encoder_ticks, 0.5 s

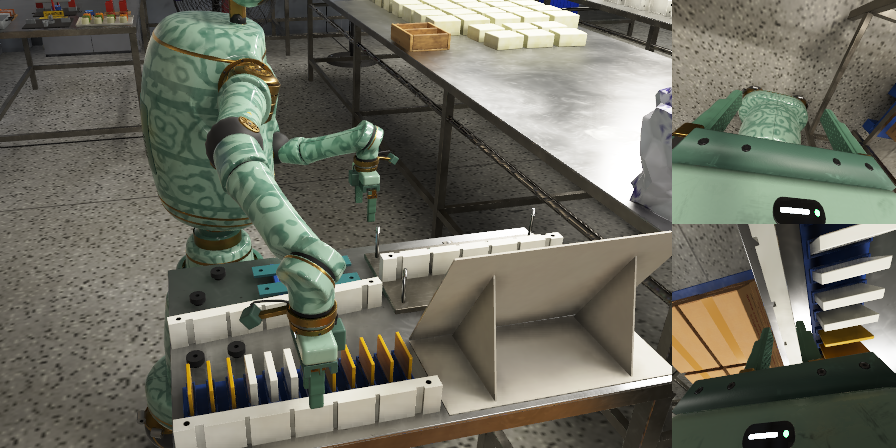R joints 82 107 -108 42 145 -84 -46, 82 -821 882, 0 -1 -100, 1 100 -1, 33. L joints 26 -7 -37 94 62 -144 96, 412 13 736, 0 0 -100, 0 -100 0, 110. Torso joints 278. Base. Camera -66 -1527 1545, 22 85 -47, 97 -25 1
2985,3270,814,2529,3697,1092,1521,33,2349,1967,1631,3112,2751,407,3139,110,278,0,0,2048

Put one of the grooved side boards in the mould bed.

3045,3257,716,2525,3708,1142,1494,33,2346,1958,1640,3124,2759,380,3150,110,273,0,0,2048
